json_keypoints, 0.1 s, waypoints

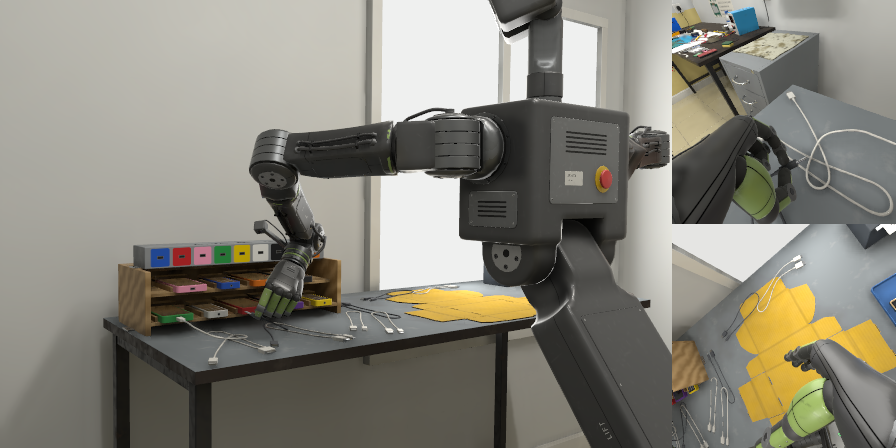R 470 -419 270, -4 91 -42, 55 -33 -77, 96, tips 15 -12 123, 21 106 124, 4 106 125, -13 107 122, -28 104 102. L 443 361 41, 24 38 -89, 84 -54 0, 0, tips 17 -35 106, 21 -53 109, 7 -45 63, -10 -43 56, -22 -41 51. Base. Camera -733 999 303, 81 -58 -5, -58 -82 1
{"right": {"points": [474.3, -527.5, 320.3, 438.1, -399.4, 314.7, 501.8, -437.8, 225.7], "thumb": [14.9, -12.0, 123.1], "index": [21.1, 105.6, 124.2], "middle": [3.9, 106.3, 125.3], "ring": [-12.5, 106.7, 121.6], "little": [-28.2, 104.4, 102.2]}, "left": {"points": [414.1, 315.3, 148.8, 451.5, 355.2, 41.5, 434.6, 365.9, 41.5], "thumb": [17.0, -35.3, 106.0], "index": [20.6, -53.0, 108.9], "middle": [6.7, -44.5, 62.6], "ring": [-9.7, -43.0, 55.9], "little": [-21.7, -41.4, 51.3]}, "base": [0.0, 0.0, 0.000]}

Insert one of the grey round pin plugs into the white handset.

{"right": {"points": [474.7, -526.6, 321.0, 438.2, -398.6, 314.7, 502.1, -437.3, 226.0]}, "left": {"points": [411.2, 329.5, 151.8, 456.8, 358.8, 44.3, 443.0, 373.3, 44.3], "thumb": [19.8, -45.4, 101.0], "index": [20.5, -42.7, 101.6], "middle": [6.6, -44.6, 63.0], "ring": [-9.8, -43.2, 55.7], "little": [-21.1, -40.5, 51.9]}}
